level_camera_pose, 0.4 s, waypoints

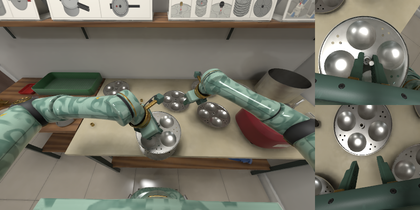R 172 427 381, -15 92 36, 92 0 39, 40. L 4 392 206, 43 88 19, 39 0 -92, 16. Base. Camera 542, 0 77 64, 100 0 0
R543607345485592536592500539040 L501598301543588519539500408016 B500500500

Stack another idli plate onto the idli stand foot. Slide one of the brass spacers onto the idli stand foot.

L501614301543588519539500408000
